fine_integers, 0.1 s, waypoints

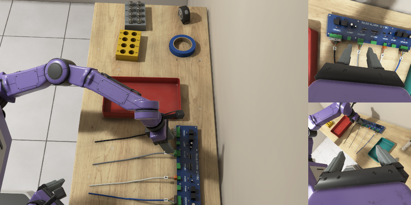R 432 -242 328, 47 64 -61, 73 -67 -13, 94. L 712 96 83, 41 -1 -91, -1 -100 1, 46. Camera 614 -845 1559, 2 60 -80, 100 2 4
43197,-24180,32765,-22820,-9255,-10398,9400,71164,9588,8342,30648,-146,6515,4600

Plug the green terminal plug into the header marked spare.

43146,-24133,32801,-22814,-9261,-10401,9400,71243,9527,7470,30572,-267,6631,4600
